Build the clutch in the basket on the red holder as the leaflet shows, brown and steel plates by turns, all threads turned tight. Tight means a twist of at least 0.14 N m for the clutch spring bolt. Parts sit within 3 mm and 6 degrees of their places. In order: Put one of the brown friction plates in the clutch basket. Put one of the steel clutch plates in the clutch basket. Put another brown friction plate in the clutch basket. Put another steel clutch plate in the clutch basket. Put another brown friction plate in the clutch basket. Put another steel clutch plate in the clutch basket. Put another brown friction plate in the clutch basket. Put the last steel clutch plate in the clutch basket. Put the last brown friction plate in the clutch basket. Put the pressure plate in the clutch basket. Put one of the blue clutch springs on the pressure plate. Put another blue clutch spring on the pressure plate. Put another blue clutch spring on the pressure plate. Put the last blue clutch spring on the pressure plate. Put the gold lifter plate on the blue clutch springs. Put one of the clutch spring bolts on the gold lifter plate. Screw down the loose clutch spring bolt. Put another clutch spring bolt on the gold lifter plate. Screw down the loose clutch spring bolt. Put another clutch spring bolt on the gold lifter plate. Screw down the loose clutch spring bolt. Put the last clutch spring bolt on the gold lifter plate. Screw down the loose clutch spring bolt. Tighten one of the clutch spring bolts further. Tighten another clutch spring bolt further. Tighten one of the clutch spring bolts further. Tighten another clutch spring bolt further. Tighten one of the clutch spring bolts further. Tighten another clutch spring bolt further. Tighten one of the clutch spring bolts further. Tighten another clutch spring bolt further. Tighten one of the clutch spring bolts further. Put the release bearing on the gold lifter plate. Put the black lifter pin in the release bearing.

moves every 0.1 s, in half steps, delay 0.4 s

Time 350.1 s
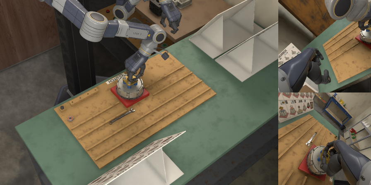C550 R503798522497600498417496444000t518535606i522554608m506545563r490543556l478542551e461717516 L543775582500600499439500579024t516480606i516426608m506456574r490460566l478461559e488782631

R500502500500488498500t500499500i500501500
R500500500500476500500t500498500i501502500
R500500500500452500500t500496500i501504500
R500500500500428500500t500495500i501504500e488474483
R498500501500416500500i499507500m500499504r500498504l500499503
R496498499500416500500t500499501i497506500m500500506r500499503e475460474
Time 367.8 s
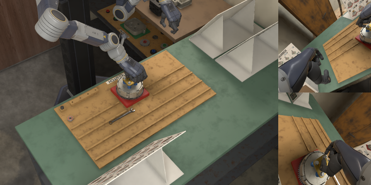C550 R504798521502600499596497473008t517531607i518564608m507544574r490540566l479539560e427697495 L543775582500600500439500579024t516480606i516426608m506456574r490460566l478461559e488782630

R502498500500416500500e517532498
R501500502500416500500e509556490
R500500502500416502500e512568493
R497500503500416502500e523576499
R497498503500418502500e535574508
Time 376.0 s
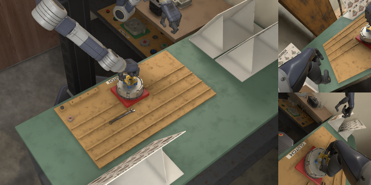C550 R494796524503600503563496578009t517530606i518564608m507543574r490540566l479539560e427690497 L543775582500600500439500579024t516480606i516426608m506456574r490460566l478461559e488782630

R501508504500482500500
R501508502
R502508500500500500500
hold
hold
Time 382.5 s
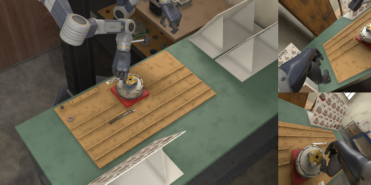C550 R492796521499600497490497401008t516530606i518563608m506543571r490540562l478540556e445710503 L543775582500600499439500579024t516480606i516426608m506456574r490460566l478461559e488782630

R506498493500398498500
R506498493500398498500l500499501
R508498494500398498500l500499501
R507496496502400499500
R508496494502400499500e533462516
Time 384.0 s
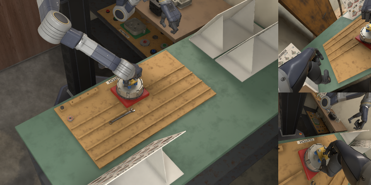C550 R496796516501600503520497598009t517530606i518564608m506543574r490540566l478539560e430702496 L543775582500600500439500579024t516480606i516426608m506456574r490460566l478461559e488782630

R500508502
hold
hold
hold
hold
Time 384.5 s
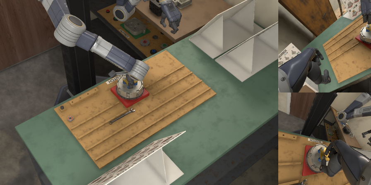C550 R497798516499600503484497599009t517530606i518564608m506543574r490540566l478539560e441709500 L543775582500600499439500579024t516480606i516426608m506456574r490460566l478461559e488782630

Rt500504500i500496500
R500500502500502498500t500505500i500495500
Ri500495500
R498500501500502500500i501495500
R498498501500506500500i500495500
R500498502500516500500t500502500i500495500
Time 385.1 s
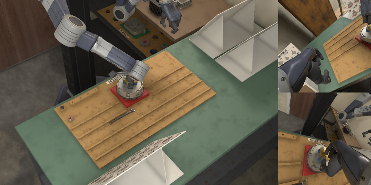C550 R497798516499600503484497599007t517531606i518563608m506543574r490540566l478539560e441709500 L543775582500600500439500579024t516480606i516426608m506456574r490460566l478461559e488782630

R500498500500538500500t501498500i500499500
R498500500500558500500t501502498i501497498m500500499r500500499l500500499
R496500499500568500500i501497497m500500498r500500498l501501498
R497500497500570500500t501505498i501495497m500500497
R497500497500568500500i501494497m500500497r500501498l500501498
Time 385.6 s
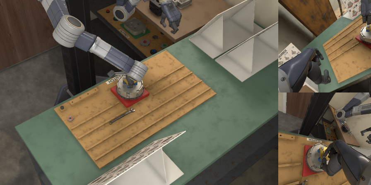C550 R497798516500600503491497600000t517535607i518556608m506543574r490540566l478539560e440709499 L543775582500600500439500579024t516480606i516426608m506456574r490460566l478461559e488782630

R498498500499568498500t501505498i501493497r500501498l500500498
R496500499499570498500t501506498m500500498
R496500499500570500500i501492496r500500498
R496500499500570500500t501507497i502492495m500500498l500500499
R498500501500570500500
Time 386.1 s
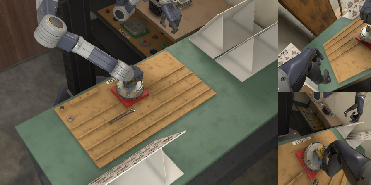C550 R497798516501600503550497587000t518535606i519556608m506543571r490540564l479540558e424705494 L543775582500600500439500579024t516480606i516426608m506456574r490460566l478461559e488782630

R498500501500568500500t501508496i502490494l500501499
R497500503500568500500
R497500503500568500500t501510495i501489493m500500499r500501499l501500499
R499500504500568500500e556472524
R499500504500570500500t501511494i498489492m500501499r500501498e540496514
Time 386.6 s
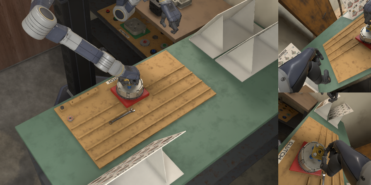C550 R497798515503600501590497543000t518535606i519556609m506544569r490541561l478540556e418694494 L543775582500600500439500579024t516480606i516426608m506456574r490460566l478461559e488782630

R498500501498570501500t503512493i495492494m500501499l500500499e530518505
R498500501498568501500t504514493i496490493e516538494
R498500501500568502500e505558487
R496500499500568502500t505515492i498487492m500500499r500500499l500501499
R494502499500568502500e535540506
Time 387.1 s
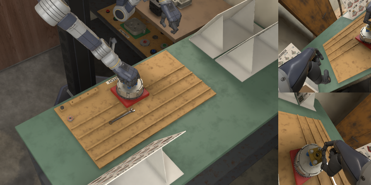C550 R497798515504600500598496478000t516535606i526552607m506544568r490542560l479540554e430685499 L543775582500600500439500579024t516480606i516426608m506456574r490460566l478461559e488782630

R494502501500570500500t503516490i503485489m500500498e548534516
R494502501500570500500
R494502501500570500500t503517489i504484488r500501499l500500499e543534519
R493502502500570500500
R493502502500568500500t503518489i504483488m500500499r500501499
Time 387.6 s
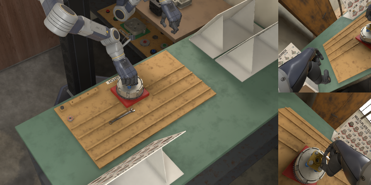C550 R497798515502600497564497423000t518535607i518555609m506544566r490542559l478541553e436697499 L543775582500600500439500579024t516480606i516426608m506456574r490460566l478461559e488782630

R493502502500568500500e529534517
R493502504500570500500t503519488i504482487r500500499
R495502505500570500500e524532518
R495502505502570500500
R493502504502570500500e519532517
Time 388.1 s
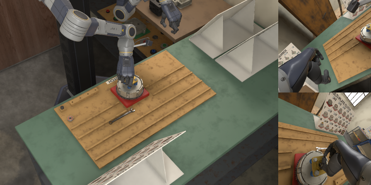C550 R497798515500600496503496400000t518535607i518556609m506544565r490543557l478541552e447706503 L543775582500600500439500579024t516480606i516426608m506456574r490460566l478461559e488782630

R492502506500570500500
R492502508500564500500t508520487m500501499l500501499
R492502508500540500500
hold
hold
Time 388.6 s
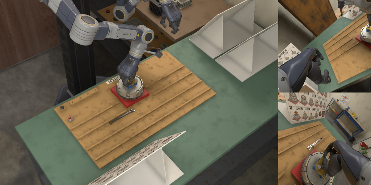C550 R497798515498600498436497424000t514535607i519555609m506544564r490543557l478541552e453714508 L543775582500600500439500579024t516480606i516426608m506456574r490460566l478461559e488782630

R493500511t505516491i502487491
Rt502506497i501495497e500496500
R493496511t500499500i500501500
R493490511500490500500t499498500i499503500
R495486513502454499500t499496500i499504500
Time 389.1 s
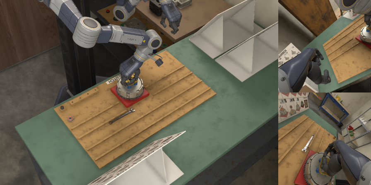C550 R497798515497600498415496447000t516535607i519554608m506545563r490543556l478542551e455718510 L543775582500600500439500579024t516480606i516426608m506456574r490460566l478461559e488782631

R501488506500418498500t500493500i499509500m500499502r500499502l500499501e485462484
R502494507499402498500t501497500m500498506l500499502e485452484
R502498507498400500500i499505499m500498507r500498506l501498505
R502500509500398500500m500499507r500500504l501499503e468458478
R502498509500398500500m500500505r500499503l501498504e460452476 Le502498499
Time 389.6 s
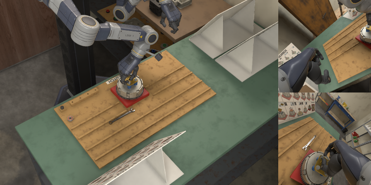C550 R496797517497600498424497435003t516533607i519556608m506545563r490543556l478542551e454716509 L543775582500600499439500579024t516480606i516426608m506456574r490460566l478461559e488782630

R500498510500400500500r500500502l501499503e453452474
R500498510502400499500m500501502l501499503e435468470
R502500511502398499500r500500502l500500502e414484463
R502500511500398498500m500500501r500500502e404496465
R502498511500400498500l500500501e408498474
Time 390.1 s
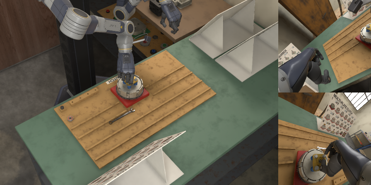C550 R497796519500600496520496402009t517530607i518564607m506543573r490541562l479539556e446703503 L543775582500600500439500579024t516480606i516426608m506456574r490460566l478461559e488783630

R504498509500400498500r500499502
R506498510500398498500
R505498512500398498500
R506496510502400499500
R508496510502400499500e552470523
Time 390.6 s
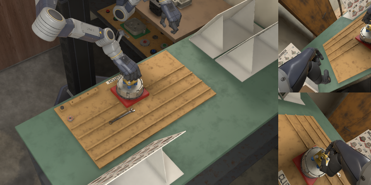C550 R497796522502600498592498462009t517530607i518564607m506543574r490541565l479539559e425698495 L543775582500600500439500579024t516480606i516426608m506456574r490460566l478461559e488782630

R507496512502398499500e537510509
R501498513502398500500e522546495
R502498511500400500500e519568490
R502500511500400500500e526584494
R502500511500400502500e549576510
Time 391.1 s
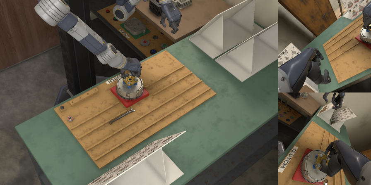C550 R499796525504600501588496547009t517530607i518564607m506543574r490540566l479539559e429685499 L543775582500600500439500579024t516480606i516426608m506456574r490460566l478461559e488782630

R502500511500406502500e562560523
R504504509500442500500e543540519
R503510505500482500500e519524509
R500508502e507514504
R500506502
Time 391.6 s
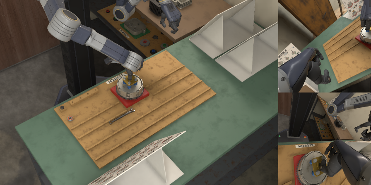C550 R498796528501600503510497599009t517530607i518564607m506543574r490540566l479539559e437701499 L543775582500600500439500579024t516480606i516426608m506456574r490460566l478461559e488782630

hold
hold
hold
R500500502
Rt500505499i500496500
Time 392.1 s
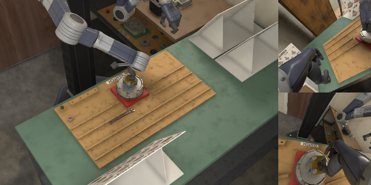C550 R499798529500600503484497599009t517530607i518564607m506543574r490540566l479539559e443707501 L543775582500600500439500579024t516480606i516426608m506456574r490460566l478461559e488782630

hold
R498500501i500495500
R498500501500502500500i500495500
Rt500501500i500495500
R500498502500506500500t501502500i501495500
R500498502500516500500t501503500i501495500
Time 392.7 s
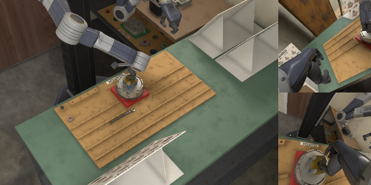C550 R499798529500600503485497599004t517533606i518561608m506543574r490540566l479539559e443708501 L543775582500600500439500579024t516480606i516426608m506456574r490460566l478461559e488782630

R498500500500538500500t501502498i501497498r500501499
R499500498500558500500t501509494i502491493m500500497r500500497l500501498
R497500497500568500500t502516490i503485489l501500497
R496500499500570500500t502517490i503484488m500500497r500500497l501501497
R496500499500570500500t502518490i503482488m500500497r500500497l501501497
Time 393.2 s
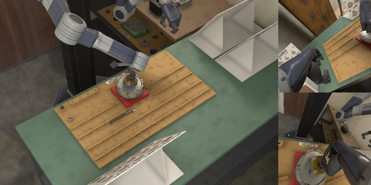C550 R499798529500600504491496600000t518535607i519555609m506543574r490540566l479539559e441707500 L543775582500600500439500579024t516480606i516426608m506456574r490460566l478461559e488782630

R496500499500568500500m500500497r500500497
R496500499498568500500m500500497r500500497l500500498
R496500499498570500500i504482487m500500497r500500497l500500498
R496500499500570500500
R496500501500570500500m500500497r499501498l500501498
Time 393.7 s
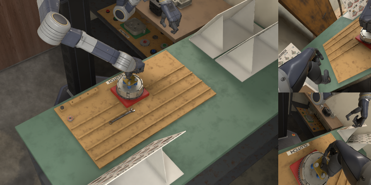C550 R499798529501600503550497586000t517535606i519556608m506544570r491540562l479540556e427702495 L543775582500600500439500579024t516480606i516426608m506456574r490460566l478461559e488782630

R498500501500568500500
R498500501500568500500
R498500501500570500500m500501498r500501499l500501499e553474527
R498500501500570500500e543496519
R498500501498568500500e529518507
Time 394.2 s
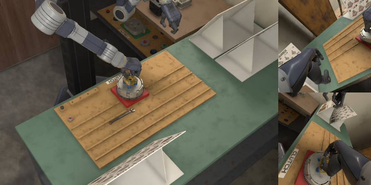C550 R499798528503600501590497543000t517536606i519556609m507544566r491540559l479540553e427690497 L543775582500600500439500579024t516480606i516426608m506456574r490460566l478461559e488782630

R498500501498568500500t502518489r500501499e517538496
R497500503500570502500
R497500503500570502500
R497500503500568502500
R497500503500568500500e544534521
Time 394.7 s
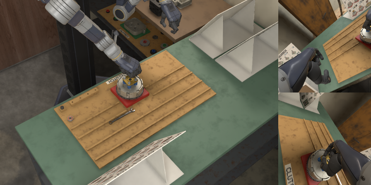C550 R499798528504600499596496472000t517536606i519555609m507545563r490541557l478542551e438686502 L543775582500600500439500579024t516480606i516426608m506456574r490460566l478461559e488782630

R497500503500568500500
R497500503500568500500e538536521
R497500503500570500500
R497500503500570500500e530536520
R497500503500568500500t504516490i504483487r500501499
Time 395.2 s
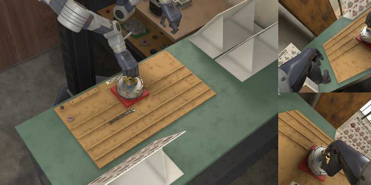C550 R498798528502600497564497423000t517536606i519556609m507545563r490542556l478542551e447696505 L543775582500600500439500579024t516480606i516426608m506456574r490460566l478461559e488782630

R497500503500568500500t505518489i504481486e522532518
R497502503500568500500
R499502504500568500500t505519488i504482486e520530519
R501502502500568500500i504482487
R503502503500568498500
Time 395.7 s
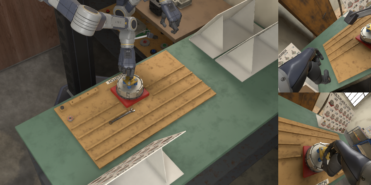C550 R498798528500600496496496400000t515535607i519556609m507545563r490542556l478542551e456706510 L543775582500600500439500579024t516480606i516426608m506456574r490460566l478461559e488782630

R504502501500570498500e509528513
R502502500500564498500
R502500499500538498500
R502500499500514500500
hold
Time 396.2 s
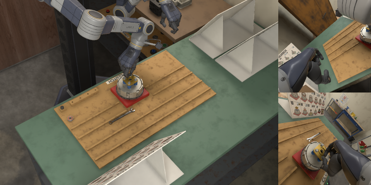C550 R497798529497600497436496423000t514536607i519555608m507545563r490543556l478542551e460714514 L543775582500600500439500579024t516480606i516426608m506456574r490460566l478461559e488782630

hold
Rt506514492i503487491
R503500497500496498500t502505498i501495498
R503496497t500499500i500501500
R503492497499490498500t500498500i500502500
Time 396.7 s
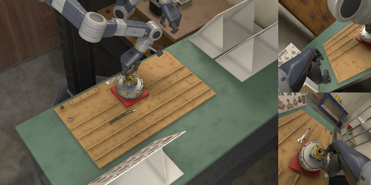C550 R497798529496600499415496447000t514536607i519555608m507545563r490543556l478542551e460717515 L543775582500600500439500579024t516480606i516426608m506456574r490460566l478461559e488782630

R507488489499456498500t500496500i500504500
R511488482500420498500t501495500i500507500m500499503r500499502l500499501e495458488
R511492480500402500500t502498500i499505500m500499506r500497503l500499503e486450482
R511496482498398500500t503500500m500500506r500498506l500499503e475454475
R511498482500398498500m500500506r500499504l501498506e466452471
R512498482500398500500m500500505e457452467
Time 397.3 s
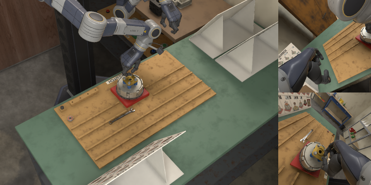C550 R498797529497600498420497440001t514535607i519556608m507545563r490543556l478542551e460715514 L543775582500600500439500579024t516480606i516426608m506456574r490460566l478461559e488782630

R512498482500398500500t501500500m500499503r500500502l500500503e443460462
R510500486500406498500m500500502r500500502l500500502e430480457
R504506491500442498500m500500502r500500502e450498469
R500510498500480498500r500500502e482512489
R500512502r500500502e497514497
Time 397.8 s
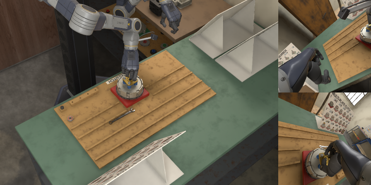C550 R502796523500600497501497400006t517532607i518562608m507544571r490540561l479539556e453702508 L543775582500600499439500579024t516480606i516426608m506456574r490460566l478461559e488782630

R500510502r500500502e502510500
R500504500
hold
hold
hold
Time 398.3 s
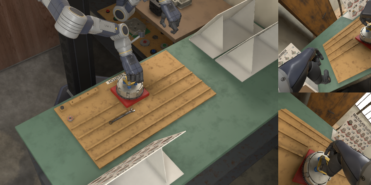C550 R504798521501600497554497416006t517532607i518562608m507543574r490540565l479539559e443701502 L543775582500600500439500579024t516480606i516426608m506456574r490460566l478461559e488783630

Rt500504500i500495500
Rt500505500i501494500
R500502500498502500500i501494499
Rt500499500i501494499
Rt501502498i501496498
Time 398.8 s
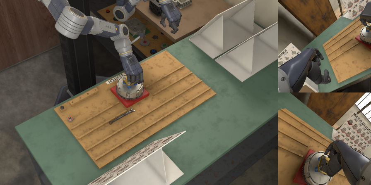C550 R504799521501600498554497416006t517532606i518562608m507543574r490540566l479539559e443701502 L543775582500600500439500579024t516480606i516426608m506456574r490460566l478461559e488782630

R498504500m500500498r500500499l500500499
R498506501500502500500t501505498i500496498r500500498
R498506501500506500500m500500498l500500498
R498506501500516500500m500500498
R498506501500526500500
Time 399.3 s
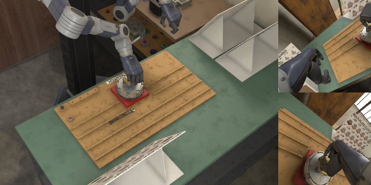C550 R504799521502600497553496415001t517534606i519556608m507543574r490540566l479539559e444701502 L543775582500600500439500579024t516480606i516426608m506456574r490460566l478461559e488782630

R498506501500530500500e520518511
R496506501500532500500
R496506501500534500500
R498506501500534500500t502505498r500501499e521518513
R498504501500532500500
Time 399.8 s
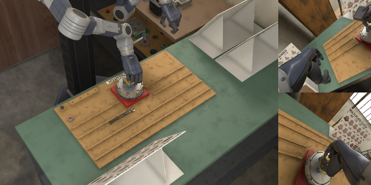C550 R504799521501600497540496409000t516534606i519556608m507543571r490540564l478539557e445704503 L543775582500600499439500579024t516480606i516426608m506456574r490460566l478461559e488782630

R498504501500530500500t502506498i501495498m500500499r500500498l501501499
R498504501500518500500t502506497i501494497
hold
Rt502507497i501492496m500500499l500500499
hold
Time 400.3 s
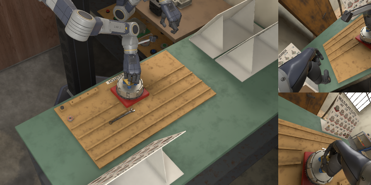C550 R504799521501600497511496401000t517535606i519556608m507543571r490541563l478539557e450708506 L543775582500600499439500579024t516480606i516426608m506456574r490460566l478461559e488782630

R500502502500504500500t503509496i502491495r499501499
R500502502500516500500
R500502502502526500500t503510495i502490494m500501499
R500502502502530500500e517514514
R500502502500532500500t503511495i502489494m500500499r500500499l500500499 Le500498498
R500502502500534500500
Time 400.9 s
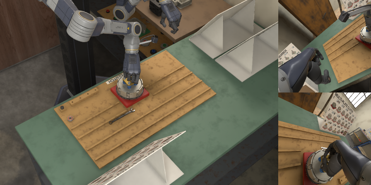C550 R503799521500600496503496400000t517535606i519556608m507543569r490541561l479540555e452709507 L543775582500600500439500579024t516480606i516426608m506456574r490460566l478461559e488782630

R500502502500532500500t503512494i502488492m500500499
R500504502500532500500
R502504500500530500500t504514493i501486491m500500499r500501499e513514513
R502502500500520500500
hold
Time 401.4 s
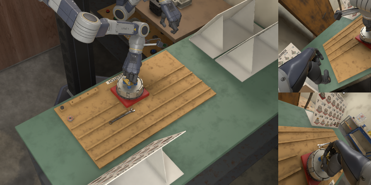C550 R503799521499600497474497403000t516535606i520556608m507544568r490541560l478540555e455713509 L543775582500600499439500579024t516480606i516426608m506456574r490460566l478461559e488782630

Rt505515492i502485490m500500499r500500499l501501499
hold
R500502500500502500500t505516491i503484489
R500502500500514500500
R502502500500526500500t506518490i504483488m500501499r500501499l500500499
